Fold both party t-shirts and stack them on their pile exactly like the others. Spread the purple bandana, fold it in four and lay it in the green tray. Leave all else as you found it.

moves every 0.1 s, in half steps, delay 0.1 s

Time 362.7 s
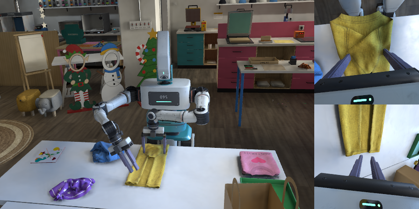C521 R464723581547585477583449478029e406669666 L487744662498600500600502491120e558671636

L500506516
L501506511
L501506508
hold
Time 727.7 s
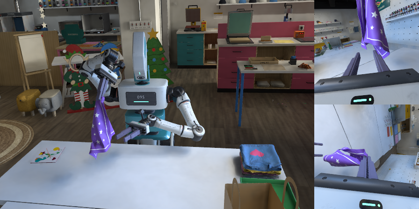C521 R424625590480569431448433447003e390607687 L443688606441502419419502559048e554710661

R500500500500518500500 L492504494496490505497
R502498501499516502500 L491502495495490503500
R499500502500516500500 L491504495495492503500
R499500502500516500500 L494502495495494503500
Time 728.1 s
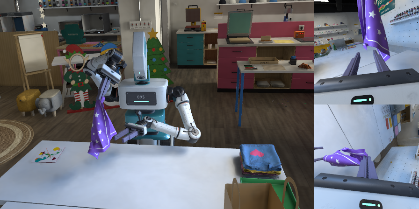C521 R424625590472569434442433454003e396606686 L441688605447498415415501553048e548715662

R502500501500514500500 L494502495495494503500
R502500501500510500500 L494502498498494503500
R500500500500508500500 L496500499499496502500
L498500499
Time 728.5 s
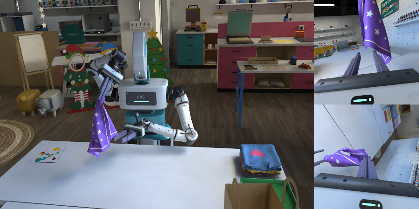C521 R424625590465570437437433460003e401606685 L440689604451494413413500549045e544718663

hold
hold
hold
hold
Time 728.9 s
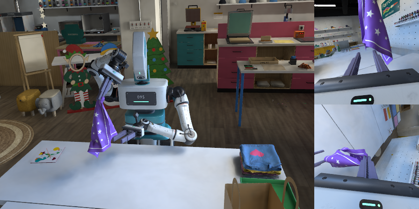C521 R424625590464570438436433462003e403606685 L440689604452493413412500548045e543718664

hold
hold
hold
hold
L498498493499498502500
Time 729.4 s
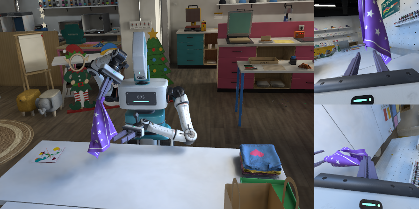C521 R424625590464570438436433462003e403606685 L440689604452493413412500548045e543718664

L494498488499498502497
L489500481500496500500
L487500477500494500496
L485498473499494502500e476492489
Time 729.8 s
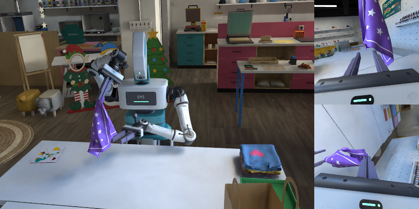C521 R424625590464570438436433462003e402606685 L438689601454493412412500547042e541718663

L485498470497494500497
L485498468
L485498468500496500495
L483498469
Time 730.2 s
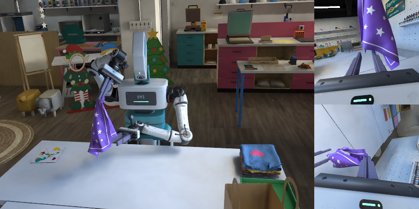C521 R424625590464570438436433462003e403606685 L435688594457491410410500543038e535716661

L485498470500500500496
L488498470
L490498474500500500497
L490498480
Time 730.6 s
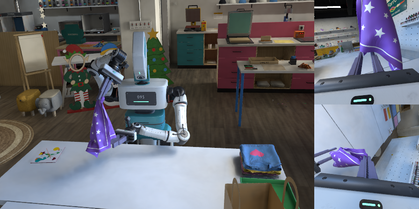C521 R424625590464570438436433462003e402606685 L432688588458491410409500542029e531715659

L493498487
L498500493
hold
L500500500
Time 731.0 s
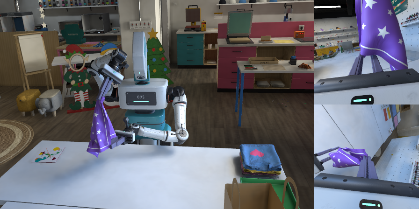C521 R424625590464570438436433462003e402606685 L430687584458491410409500542026e529714659

L500500500500500500488
hold
hold
hold
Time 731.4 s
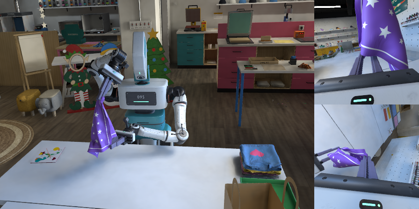C521 R424625590464570438436433462003e402606685 L430687584458491410409500542014e529714659

hold
hold
L500500500500500500486
hold
